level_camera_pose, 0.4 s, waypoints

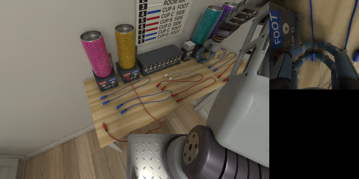R 496 479 612, -3 100 6, 59 7 -80, 15, tips 18 -16 146, 18 15 145, -18 13 145, -18 -16 146. Base. Head 0 55. Camera 493, 0 82 58, 100 0 0
R624620403497600506559507420015t500500500i500500500m500500500r500500500 B500500500 E500500

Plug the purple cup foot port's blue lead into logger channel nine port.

R624621403500600501560500420009t500504501i500498501m500500501r500502500
